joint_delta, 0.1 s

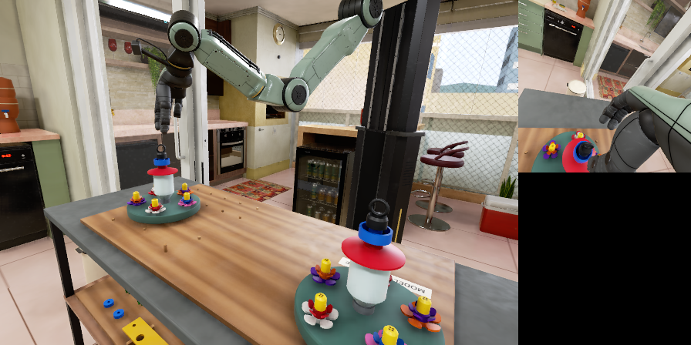R joints -14 41 78 -41 -112 85, 735 32 272, 15 2 -99, 7 -100 -1, 59, tips 19 17 149, 31 95 150, 8 95 150, -13 48 79. Torso joints 816. Base. Camera 725 826 345, -33 -91 -26, -94 33 3

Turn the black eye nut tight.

R495444620493504454501t500499500i500501500m500500500r500500500 B500500500
